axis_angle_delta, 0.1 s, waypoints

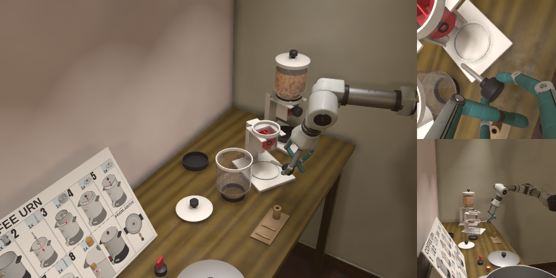R 384 -654 138, 23 -32 -92, -70 60 -39, 56, tips 0 53 155, 24 11 204, -23 10 204. Base. Camera 513 465 986, 9 -82 -56, -99 -11 -1

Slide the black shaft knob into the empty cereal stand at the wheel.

position: 0.6 -1.8 0.9; rotation: 0.00 -0.38 -0.93 6.9; gripper: 4.2; thumb: 0.0 0.0 0.0; index: -1.4 -0.2 -0.3; middle: 1.3 -0.2 -0.2
base: 0.0 0.0 0.0
